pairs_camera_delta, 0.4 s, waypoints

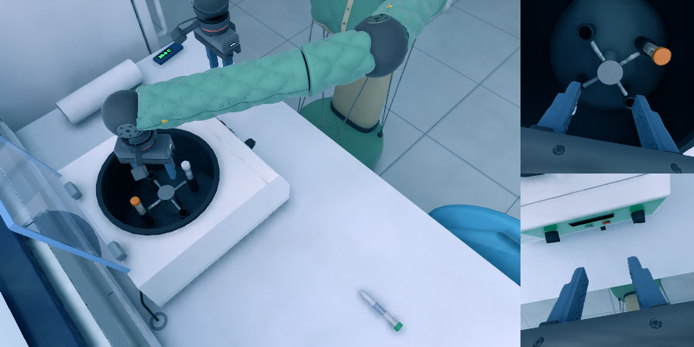R -95 -254 918, 3 53 85, -67 -62 40, 46. L -239 -2 875, 4 52 85, -100 -3 6, 60. Camera 956, -4 -52 -85

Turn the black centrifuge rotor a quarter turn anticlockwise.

R: position x=-1 y=+0 z=+0 rotation rx=+0.1 ry=+0.1 rz=+0.0 | L: position x=-3 y=+53 z=+92 rotation rx=-0.1 ry=-0.2 rz=+0.1
